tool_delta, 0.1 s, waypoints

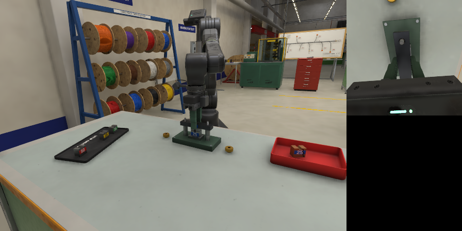R 75 261 694, 0 100 0, 55 0 83, 28. Base. Camera 1257, -1 30 95, 100 5 0

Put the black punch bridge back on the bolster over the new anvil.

R500500500500500500516 B500500500
